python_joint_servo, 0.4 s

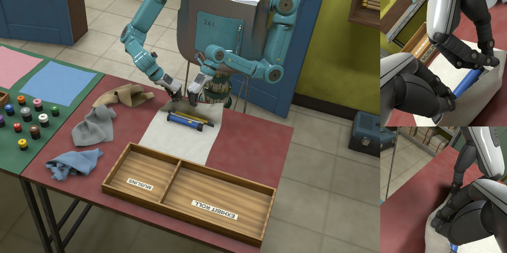R joints 24 28 -28 109 69 -91 -41, 348 -119 843, -20 1 -98, 6 100 0, 0, tips 14 50 121, 23 51 125, 3 55 126. L joints 16 5 -56 119 -15 -89 37, 358 -28 847, 5 -2 -100, -95 30 -5, 0, tips 14 -43 125, 22 -49 125, 4 -45 125. Torso joints 321. Base. Camera 1647 282 2025, -69 -17 -70, -29 95 6
right.servo_j([0.411, 0.489, -0.494, 1.902, 1.202, -1.583, -0.717])
right.gripper.move(0.000)
right.move_thumb(0.014, 0.050, 0.121)
right.move_index(0.023, 0.051, 0.125)
right.move_middle(0.003, 0.055, 0.126)
left.servo_j([0.271, 0.080, -0.970, 2.075, -0.256, -1.549, 0.642])
left.gripper.move(0.000)
left.move_thumb(0.014, -0.043, 0.125)
left.move_index(0.022, -0.049, 0.125)
left.move_middle(0.004, -0.045, 0.125)
torso.move(0.321)
base.move(0.000, 0.000, 0.000)

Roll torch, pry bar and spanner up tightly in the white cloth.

right.gripper.move(0.009)
right.move_thumb(0.015, 0.032, 0.124)
right.move_index(0.021, 0.062, 0.125)
right.move_middle(0.004, 0.063, 0.125)
left.servo_j([0.271, 0.080, -0.970, 2.076, -0.255, -1.549, 0.641])
left.move_thumb(0.020, -0.075, 0.107)
left.move_index(0.018, -0.027, 0.115)
left.move_middle(0.005, -0.037, 0.120)
